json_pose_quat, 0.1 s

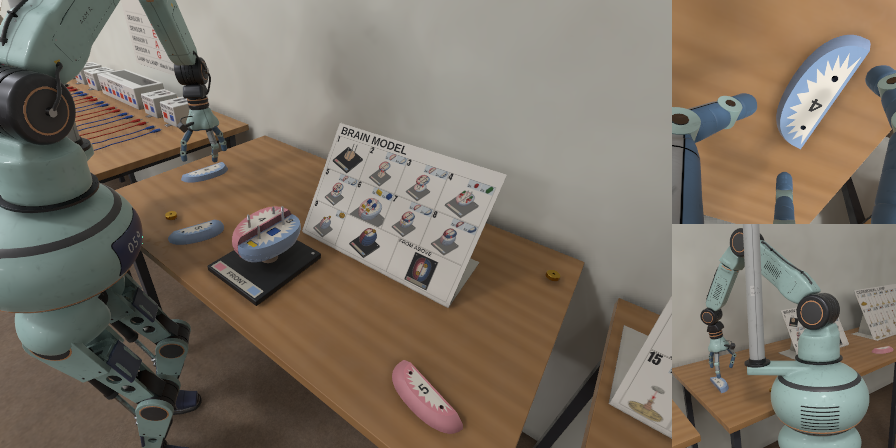R 201 431 79, 6 -9 -99, -53 84 -11, 111, tips 0 -34 146, 68 39 146, -68 39 147. Base. Camera 424 -697 598, 14 80 -58, 99 -14 4
{"arm": {"position": [0.201, 0.431, 0.079], "rotation": [0.015, -0.275, 0.960, -0.052], "gripper": 0.111, "thumb": [0.000, -0.034, 0.146], "index": [0.068, 0.039, 0.146], "middle": [-0.068, 0.039, 0.147]}, "base": [0.000, 0.000, 0.000]}

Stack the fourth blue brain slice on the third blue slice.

{"arm": {"position": [0.190, 0.443, 0.065], "rotation": [0.015, -0.304, 0.951, -0.048], "thumb": [0.000, -0.033, 0.146], "middle": [-0.067, 0.039, 0.147]}}
